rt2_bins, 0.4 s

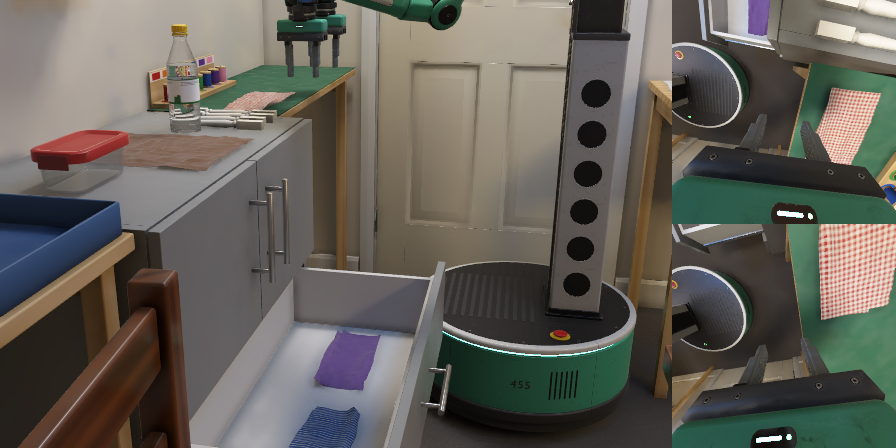R 556 -8 888, 0 0 -100, 100 -1 0, 50. L 556 194 888, -1 0 -100, 100 0 -1, 51. Base. Camera 59 1969 1127, 22 -92 -32, -97 -23 0

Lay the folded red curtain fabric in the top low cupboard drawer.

0 148 135 121 128 127 128 126 148 134 121 128 127 128 137 128 128 128
